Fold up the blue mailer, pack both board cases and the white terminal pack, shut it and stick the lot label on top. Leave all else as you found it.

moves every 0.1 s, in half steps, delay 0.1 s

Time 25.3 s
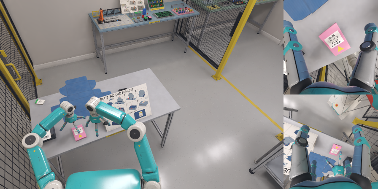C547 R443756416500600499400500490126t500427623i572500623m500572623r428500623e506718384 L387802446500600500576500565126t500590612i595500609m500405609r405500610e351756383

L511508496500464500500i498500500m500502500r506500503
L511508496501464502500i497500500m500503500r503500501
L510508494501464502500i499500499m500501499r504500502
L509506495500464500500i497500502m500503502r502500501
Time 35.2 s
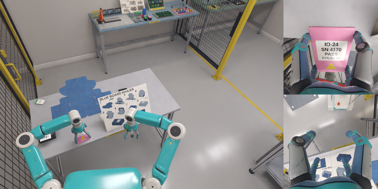C547 R498779418500600500423500564099t500444623i556500623m500556623r444500623e562716386 L407794422500600500527500596125t500572623i566500625m500433624r430500624e348746380

R499456498e506480510 L499456498t499490503i481501503m497522503r525501504e502466499
R501454497e505476509 L501454497t499490503i481501503m497522503r525501504e502464499
R501454497e504474507 L501452497t499490503i481501503m497522503r525501504e503462501
R501458497e502474508 L502456499t499490503i481501503m497522504r524501505e502464499
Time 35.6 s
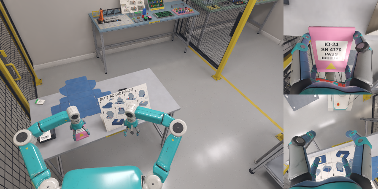C547 R497769419500600500423500564099t500444623i556500623m500556623r444500623e564712388 L407784423500600500527500596125t500572623i566500625m500433624r431500624e349739379

R499458498e502476508 L499458498t499490503i481501503m497522504r524501505e502464499
R500460500e502476508 L499458498t499490503i481501503m497522503r524501505e502464499
R502458499e502476508 L501458497t499490503i481501503m497522503r525501505e502464499
R501456497e502476508 L501456497t499490503i481501503m497522503r525501505e503464501
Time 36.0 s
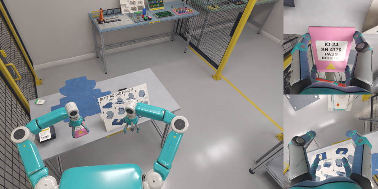C547 R497761419500600500423500564099t500444623i556500623m500556623r444500623e564706390 L407775423500600500527500596125t500572623i566500625m500433624r431500624e349731379

R501456497e502476508 L501456497t499490503i481501503m497522503r525501505e503466501
R499456498e500476509 L499456498t499490503i481501503m497522503r525501504e503464501
R499456498e500476509 L500456500t499490503i482501503m497522503r525501504e503464501
R501456497e500476509 L501454497t499490503i482501503m496522503r525501504e503464501
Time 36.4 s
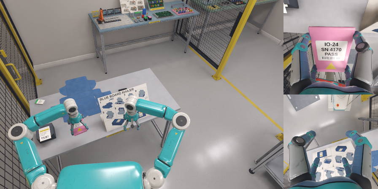C547 R497751419500600500423500564099t500444623i556500623m500556623r444500623e565701391 L407767423500600500527500596125t500572623i566500625m500433624r431500624e349723379

R501456497e500478509 L501456497t499490503i482501503m496522504r525501505e501464502
R501460497e500482512 L501458497t499490503i482501503m496522504r525501505e501466502
R501468497e501486513 L499466498t499490503i482501503m496522503r525501505e501470502
R499478498e501496513 L499476498t499490503i482502503m496522503r525502505e501480502
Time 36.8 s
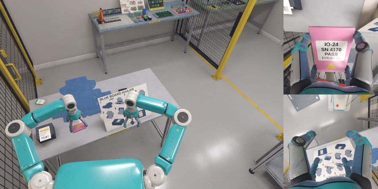C547 R498743419500600500423500564099t500444623i556500623m500556623r444500623e565696393 L407758423500600500528500596125t500572623i566500625m500433624r431500624e349715379

R499488498e499506510 Lt499489503i482502503m496522503r525502505
Re497510506 L501494497t499489503i482502503m496522503r525502505
Lt499489503i482502503m496522503r525502504
Lt499489503i482502503m496522503r525502504
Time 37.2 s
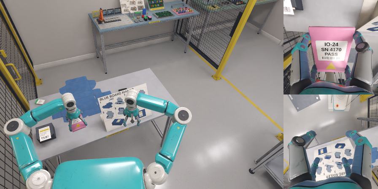C547 R497740419500600500423500564099t500444623i556500623m500556623r444500623e565697395 L407756423500600500528500596125t500572623i566500625m500433624r431500624e349713379

Lt499489503i482502503m496522503r525502504
Lt499489503i482502503m496522504r525502505
Lt499489503i482502503m496522504r525502505 B500500496
Lt499489503i482502503m496522504r525502505 B500500489
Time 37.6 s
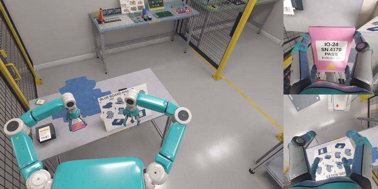C547 R497740419500600500423500564099t500444623i556500623m500556623r444500623e565697395 L407755423500600500527500596125t500571623i566500625m500433624r431500624e349713379

Lt499489503i482502503m496522503r525502505 B500500479
R504496495 L503496496t499489503i483502503m496522503r525502505 B500499469
L503496498500502500500t499489503i483502503m496522503r525502505 B500498461
Lt499489503i483502503m496522503r525502504 B500497454
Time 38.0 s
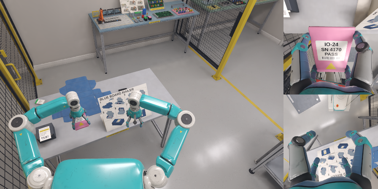C547 R504740416500600500427500569099t500444623i556500623m500556623r444500623e569697390 L413755426500600500534500594125t500571623i566500625m500433624r431500624e352713385

Lt499489503i483502503m496522503r525502504 B500496448
Lt499489503i483502503m496522503r525502504 B500494441
Lt499489503i483502503m496522503r525502504 B500492435
L503496498t499489503i483502503m496522503r525502505 B500490431
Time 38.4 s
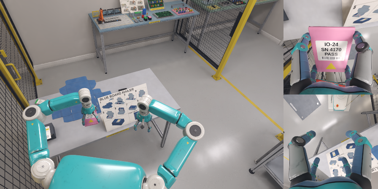C547 R518740409500600500439500580099t500444623i556500623m500556623r444500623e578697373 L431755433500600500549500587125t500571623i566500625m500433624r431500624e363713402

R501498497 Lt499489503i483502503m496522503r525502505 B501487426
R502498499499502498500 Lt499489503i483502503m496522504r525502505 B502485423
Lt499489503i483502503m496522504r525502505 B502483422
R500496500500500500500 Lt499489503i483502503m496522503r525502504 B502480423
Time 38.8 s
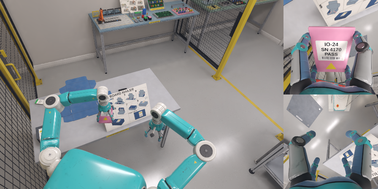C547 R536740395500600500460500592099t500444623i556500623m500556623r444500623e586697347 L457755439500600500568500573125t500571623i566500625m500433624r431500624e383713423

R498496497 Lt499489503i483502503m496522503r525502504 B501477424
Lt499489503i483502503m496522503r525502504 B501474429
Lt499489503i483502503m496522503r525502505 B501471428
Lt499489503i483502503m496522503r525502505 B501468429
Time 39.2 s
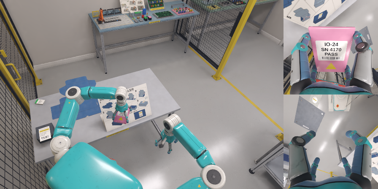C547 R551740376500600500483500599099t500444623i556500623m500556623r444500623e588697318 L485755439500600500584500555125t500571623i566500625m500433624r431500624e409713441

R502498499 Lt499489503i483502503m495522503r525502505 B501465436
Lt499489503i484502503m495522503r525502505 B500462444
Lt499489504i484502503m495521504r525502505 B500459455
Lt499489504i484502503m495521504r525502505 B499457459
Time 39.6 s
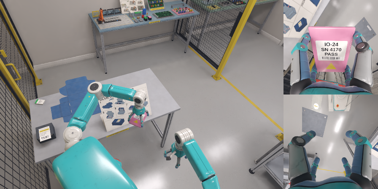C547 R562740357500600500506500600099t500444623i556500623m500556623r444500623e584697291 L511755433500600500594500534125t500571623i566500625m500433624r431500624e440713453

Lt499489503i484502503m495522503r525502504 B499454466
R500498500 Lt499489503i484502503m495522504r525502505 B498452472
Lt499489503i484502503m495522504r525502505 B498451479
L496496500t499489503i484502503m495522504r525502505 B497449487
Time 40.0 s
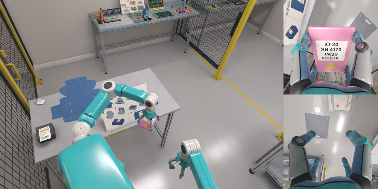C547 R567740346500600500520500598099t500444623i556500623m500556623r444500623e578697275 L527755427500600500598500521125t500571623i566500625m500433624r431500624e461713457

R496496500 Lt499489503i484502503m495522504r525502505 B496448492
Lt499489503i484502503m495522503r525502504 B496447497
Lt499489503i484502503m495522503r525502504 B497447497
Lt499489503i484502503m495522503r525502504 B501447501
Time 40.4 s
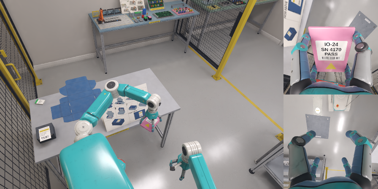C547 R568740343500600500523500597099t500444623i556500623m500556623r444500623e577697272 L531755426500600500598500518125t500571623i566500625m500433624r431500624e466713458

Lt499489503i484502503m495522504r525502505 B506446509
Lt498489503i484502503m495522504r525502505 B512446517
L497498502500498500500t498489503i484502503m495522504r525502505 B518446520
Lt498489503i484502503m495522504r525502505 B524446522
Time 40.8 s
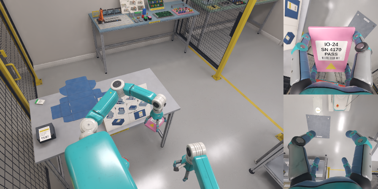C547 R573740343500600500526500597099t500444623i556500623m500556623r444500623e579697271 L539755427500600500599500515125t500571623i566500625m500433624r431500624e475713461

Lt498489503i484502503m495522503r525502504 B529447523
Lt498489503i484502503m495522503r525502504 B535448523
L501498502t498489503i484502503m495522503r525502504 B541448523
Lt498489503i484502503m495522504r525502505 B546449523
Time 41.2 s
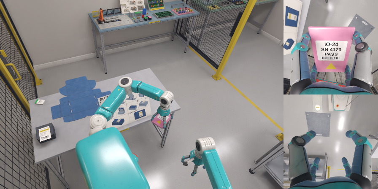C547 R586740350500600500526500596099t500444623i556500623m500556623r444500623e591697278 L552755434500600500599500515125t500571623i566500625m500433624r431500624e487713468

Lt498489503i484502503m495522504r525502505 B550450523
R500498500 Lt498489503i484502503m495522504r525502505 B554451524
Lt498489503i484502503m495522504r525502505 B559453524
Lt498489503i484502503m495522503r525502504 B562454524
